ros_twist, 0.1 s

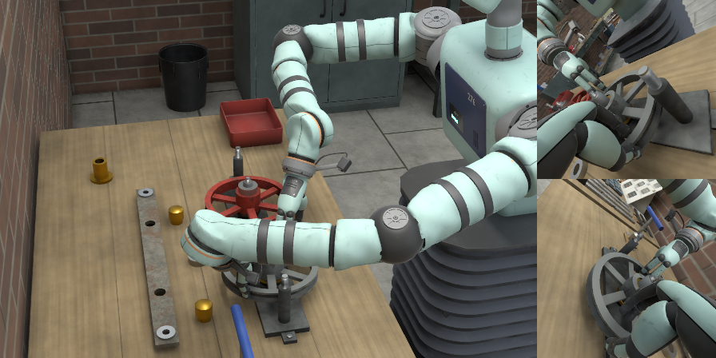R 460 46 62, 0 0 -100, 64 77 0, 34, tips 13 16 104, 18 63 105, 3 63 105. L 569 176 48, 0 0 -100, 64 77 0, 4, tips 13 -32 104, 18 -48 106, 2 -50 106. Base. Camera 761 1247 970, -18 -83 -53, -98 21 0

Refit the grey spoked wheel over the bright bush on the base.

right_twist: {linear: {x: 0.001, y: -0.003, z: 0.001}, angular: {x: 0.00, y: 0.00, z: 0.00}}
right_gripper: {position: 0.034}
right_thumb: {thumb_x: 0.000, thumb_y: 0.000, thumb_z: 0.000}
right_index: {index_x: 0.000, index_y: 0.000, index_z: 0.000}
right_middle: {middle_x: 0.000, middle_y: 0.000, middle_z: 0.000}
left_twist: {linear: {x: 0.001, y: -0.007, z: -0.005}, angular: {x: 0.00, y: 0.00, z: 0.00}}
left_gripper: {position: 0.000}
left_thumb: {thumb_x: 0.000, thumb_y: 0.000, thumb_z: 0.000}
left_index: {index_x: 0.000, index_y: 0.000, index_z: 0.000}
left_middle: {middle_x: 0.000, middle_y: 0.000, middle_z: 0.000}
cmd_vel: {linear: {x: 0.000, y: 0.000}, angular: {z: 0.00}}
